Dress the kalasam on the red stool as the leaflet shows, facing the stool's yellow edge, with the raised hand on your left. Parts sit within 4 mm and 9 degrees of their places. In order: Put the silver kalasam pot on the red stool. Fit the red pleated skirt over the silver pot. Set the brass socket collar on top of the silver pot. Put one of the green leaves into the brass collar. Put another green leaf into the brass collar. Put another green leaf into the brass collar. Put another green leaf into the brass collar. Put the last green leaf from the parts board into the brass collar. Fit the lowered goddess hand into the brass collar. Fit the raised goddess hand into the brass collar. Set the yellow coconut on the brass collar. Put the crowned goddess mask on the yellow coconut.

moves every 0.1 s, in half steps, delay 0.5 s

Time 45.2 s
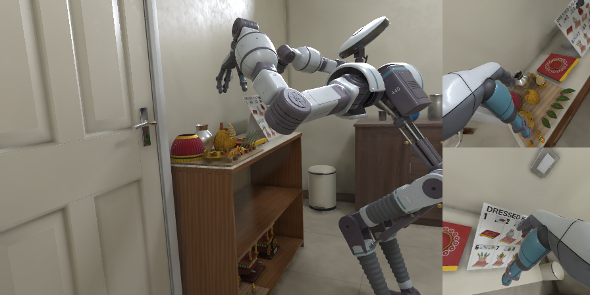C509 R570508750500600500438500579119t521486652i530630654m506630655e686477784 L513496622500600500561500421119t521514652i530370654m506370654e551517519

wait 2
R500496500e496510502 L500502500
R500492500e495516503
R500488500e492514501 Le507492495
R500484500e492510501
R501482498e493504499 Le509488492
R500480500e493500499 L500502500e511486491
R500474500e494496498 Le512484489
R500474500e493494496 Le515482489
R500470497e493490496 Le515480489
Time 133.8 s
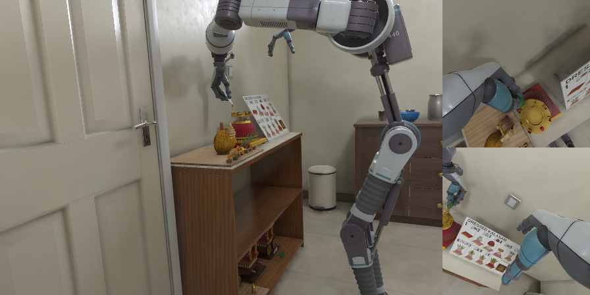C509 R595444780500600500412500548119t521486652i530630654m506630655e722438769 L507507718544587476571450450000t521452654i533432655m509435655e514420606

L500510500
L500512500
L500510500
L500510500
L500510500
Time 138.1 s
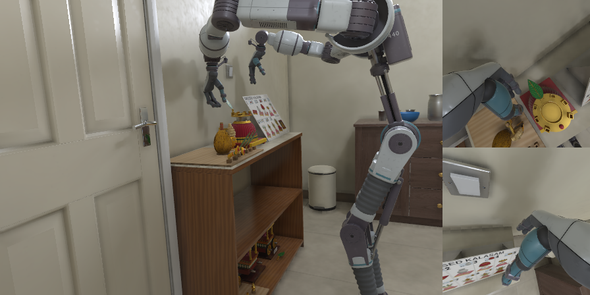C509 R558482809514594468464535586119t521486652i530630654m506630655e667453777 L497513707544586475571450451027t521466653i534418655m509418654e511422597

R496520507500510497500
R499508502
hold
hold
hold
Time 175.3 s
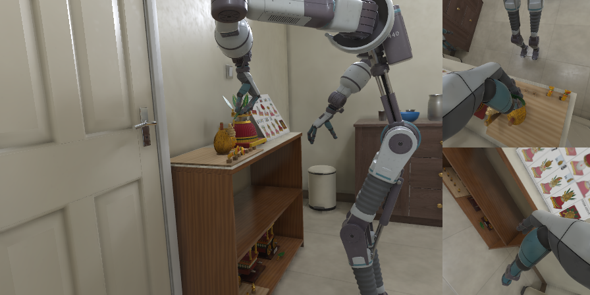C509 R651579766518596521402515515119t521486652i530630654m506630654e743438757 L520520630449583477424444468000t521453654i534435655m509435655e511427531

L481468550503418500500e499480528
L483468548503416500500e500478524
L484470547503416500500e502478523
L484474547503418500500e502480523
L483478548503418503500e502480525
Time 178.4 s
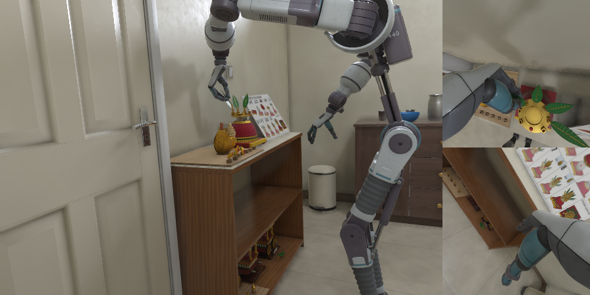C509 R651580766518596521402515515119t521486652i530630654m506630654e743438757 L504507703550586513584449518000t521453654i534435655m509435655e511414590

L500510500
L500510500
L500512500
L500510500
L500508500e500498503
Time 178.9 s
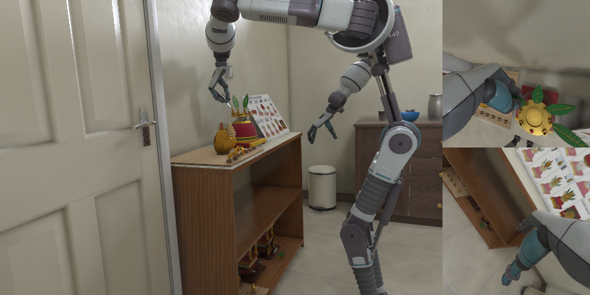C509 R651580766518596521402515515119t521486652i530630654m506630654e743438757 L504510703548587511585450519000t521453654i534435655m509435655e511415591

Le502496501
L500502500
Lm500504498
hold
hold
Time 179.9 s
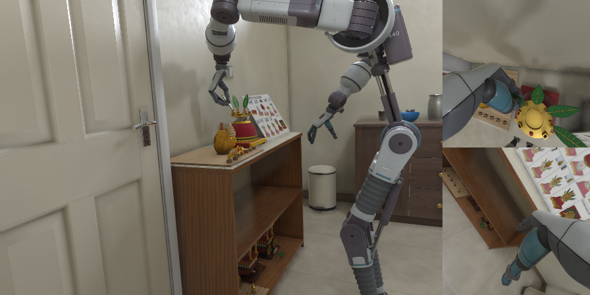C509 R651580766518596521402515515119t521486652i530630654m506630654e743438757 L504513703548587511585450519000t521453654i534435655m509435655e511416592

Lt500501500i500498500m500499500
Li500498500m500498500
Lt500505500i499495500m500495500
Lt500507499i500488500m500491499
Li500490500
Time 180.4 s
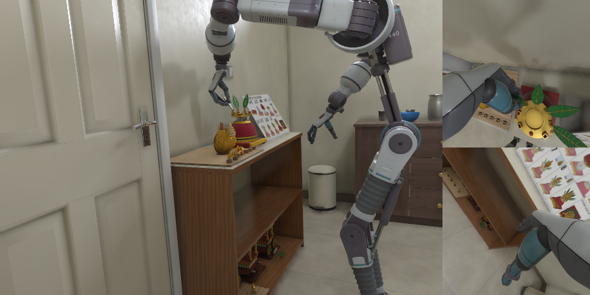C509 R651579766518596521402515515119t521486652i530630654m506630654e743438757 L504513703548587511585450519000t521455654i534435655m509434656e511416592

Lt500502499i500495499
Lt500499500
hold
L498500496t500503500i500497500m500496500
L497498492t500506500i500494500m500494500
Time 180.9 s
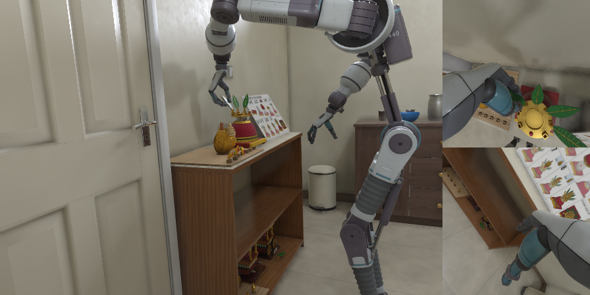C509 R651579766518596521402515515119t521486652i530630654m506630654e743438757 L504513703548587511585450519013t521460653i533426655m509427655e511416592

L495494478
L496490455
L500484429500502500500t501500500i501500500e492480433
L505474407e494470411
L510462393500506500500i500501500m500501500e499466394
L514452388500514503500e504466388
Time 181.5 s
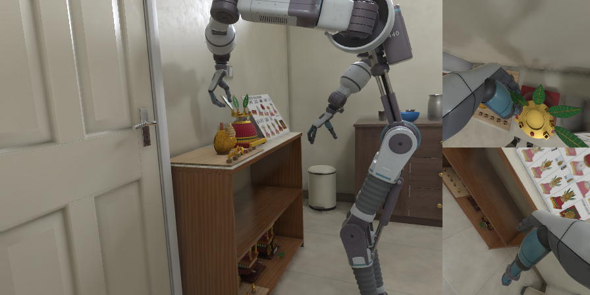C509 R651580766518596521402515515119t521486652i530630654m506630654e743438757 L504513702548587511585450519024t521464653i533420654m509420655e511416591

L514456385499522504500e509470384
L511466383498528506500
L503482382498532506500
L496504378499532507500e520508378
L492520377499532507500e524518376
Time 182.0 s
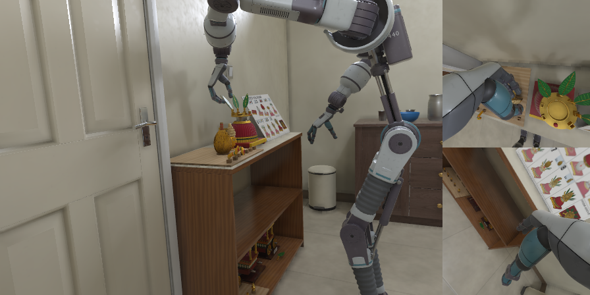C509 R651579766518596521402515515119t521486652i530630654m506630654e743438757 L506504676548587510586452514026t522465653i534419654m509419655e510408565

L490524379501532508500e530530376
L490528379499530507500e536538375
L490526379499530507500e545540373
L490528376502530507500e557548372
L491530374502530507500e567554373
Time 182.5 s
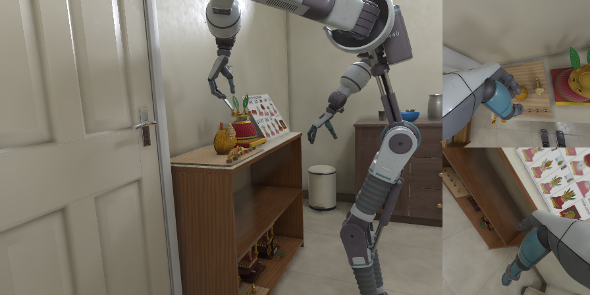C509 R651580766518596521402515515119t521486652i530630654m506630654e743438757 L507501647543590498590457492025t522465653i533419654m509419655e513407538

L491530374502530507500e577556376
L492526377502530507500
L492528377503530505500
L492530377503532505500
L491530374503532505500
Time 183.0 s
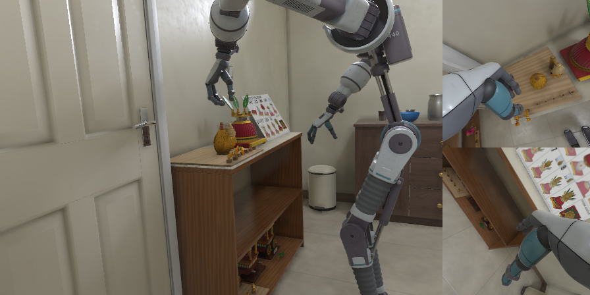C509 R651580766518596521402515515119t521486652i530630654m506630654e743438757 L504509614534593488587464466025t522465653i533419654m509419655e525417504

L491528374503530505500
L492528377505530504500
L492526380505530504500e605550445
L492528377503530505500
L491528374503530505500
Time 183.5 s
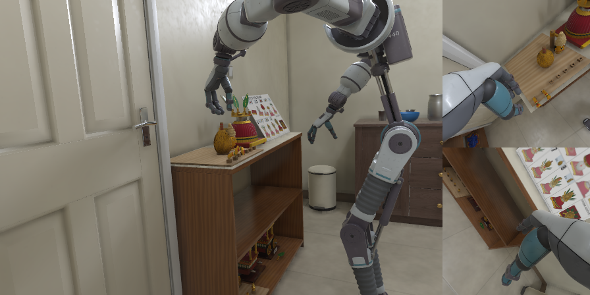C509 R651580766518596521402515515119t521486652i530630654m506630654e743438757 L502517581524596483575471441025t522465653i533419654m509419655e549436472

L493530376505530504500
L492526383505530504500e572530480
L494522400502526504500e552526489
L493516428502518504500
L495506459500512503500
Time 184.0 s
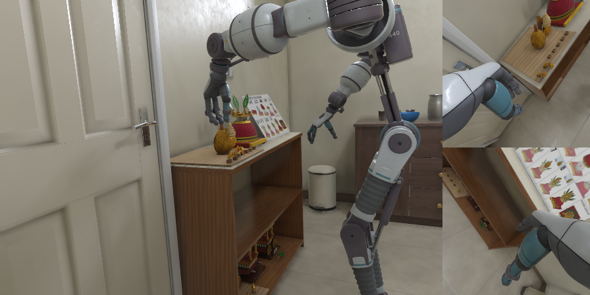C509 R651579766518596521402515515119t521486652i530630654m506630654e743437757 L500524548514597483557478421025t522465653i533419654m509419655e579452455

L497504485
hold
hold
hold
L501502498
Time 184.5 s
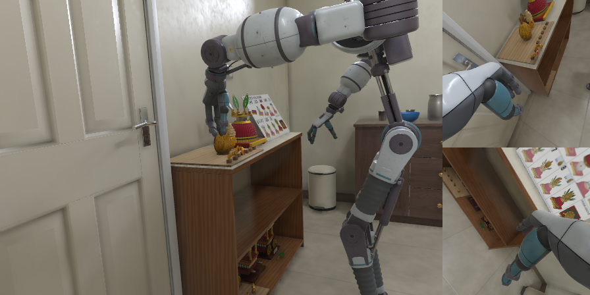C509 R651579766518596521402515515119t521486652i530630654m506630654e743438757 L498530522506599485539484409025t522465653i533419654m509419655e597460450

R501508498 L501508498
R504516498498500499500e489506507 L503516500e494480500
R504524498e485508508 L502524501500500497500e490474499
R504530498e485514505 L502530501e490486502
R501532498e488520505 L499532502e493500505
R500536500500500500500e486526507 L500538500e495506506
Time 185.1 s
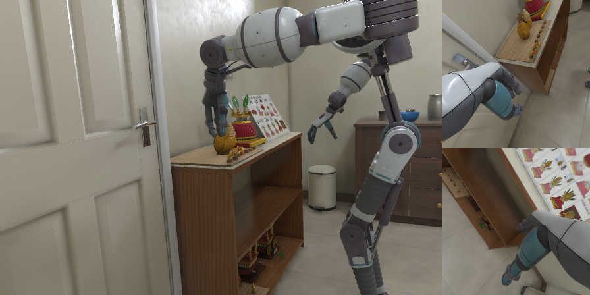C509 R651579766518596521402515515119t521486652i530630654m506630654e743438757 L498530521507598484538483409025t522465653i533419654m509419655e597460450

R499540502e484530507 L498540499e493506505
R501552498e482538508 L501552498e492512506
R497550500e485540508 L500550503500500500500e492516506
R499540502e490532505 L499540502e495518506
R499538502e490532505 L500540500e496518505
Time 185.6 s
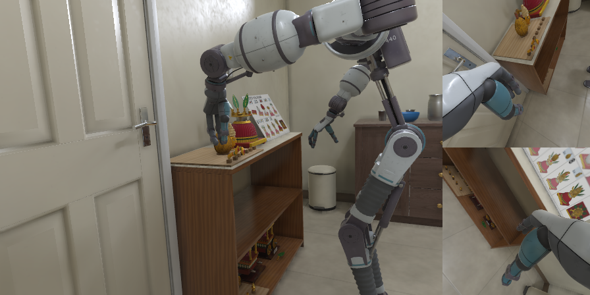C509 R652587765520596520403517515119t521486652i530630654m506630654e739441759 L498538521508598483538481409025t522465653i533419654m509419655e595456450

R500534500e492530503 L500534500e497518503
R500528500e494526500 L500528500e499516504
R502536501e493530502 L500536500e496520505
R500540500e492534503 L500540500e496524505
R497536500e493534502 L499536502e499522504
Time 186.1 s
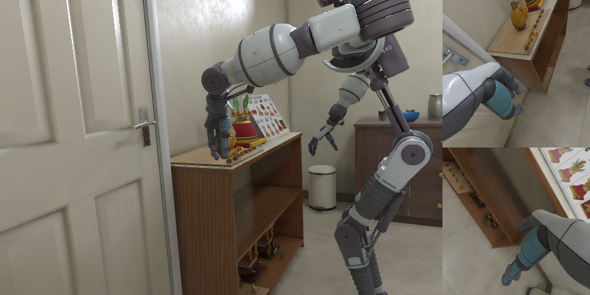C509 R652599765519596520403517515119t521486652i530630654m506630654e735450761 L498550521508598483538481409025t522465653i533419654m509419655e593459451

R497540500e493538502 L500540500e496522505
R500544500e492540503 L500546500e496524505
R500546500e492540503 L499544502e496526505
R500542500e495538503 L500542500e497528503
R499536502e495534503 L500536500e497522503
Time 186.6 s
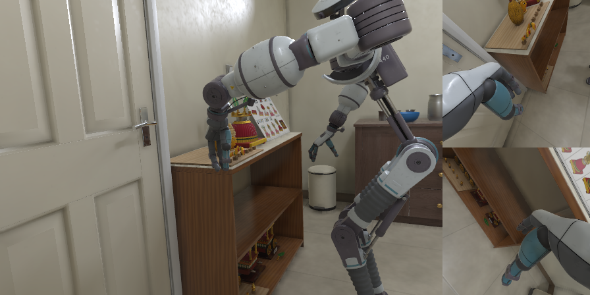C509 R652610765519596520403517515119t521486652i530630654m506630654e733460762 L498561521508598483538482409025t522465653i533419654m509419655e592466453

R500534500e493532505 L498536499e496518505
R500534500e495532503 L500536500e497520503
R499532502e495530503 L500532500e499520504
R499534502e493532502 L500534500e499522504
R498542499e492538503 L500542500e496526505
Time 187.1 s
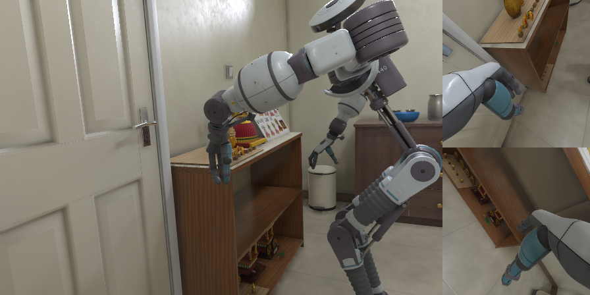C509 R652620765519596520402517515119t521486652i530630654m506630654e731469763 L498571521508598483538482409025t522465653i533419654m509419655e591472454

R500546500e492542503 L499546502e495528506
R500548500e490544505 L499548502e493528505
R500544500e493540505 L499544502e495526506
R500544500e492540503 L500544500e495526506
R500546500e490542505 L500546500e495528506
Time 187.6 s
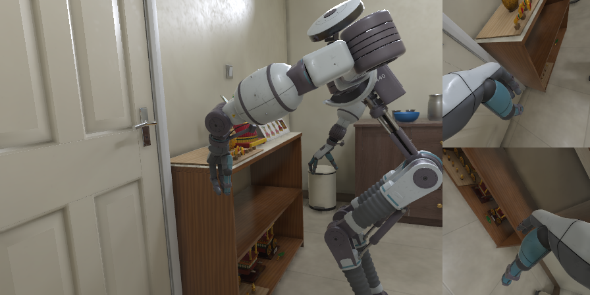C509 R652630765519596520402516515119t521486652i530630654m506630654e729480764 L498582521508598483538482409025t522465653i533419654m509419655e590479455

R500544500e492540503 L500542500e498528506
R499544502e492540503 L500544500e495528506
R500542500e492538503 L500544500e496528507
R500546500e490540505 L499546502502500501500e495530506
R500542500e490538505 L499542502e496528507
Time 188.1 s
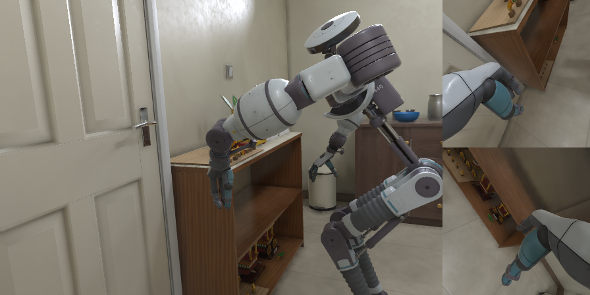C509 R652642765519596520402516515119t521486652i530630654m506630654e727488765 L498593521508598484538482409025t522465653i533419654m509419655e588485456

R499542502e490538505 L500542500e496528507
R500540500e492536503 L500542500e495528509
R500542500e492538503 L500542500e495528509
R500542500502500501500e492538503 L500542500e496528507
R500540500e490536505 L500540500e496528507
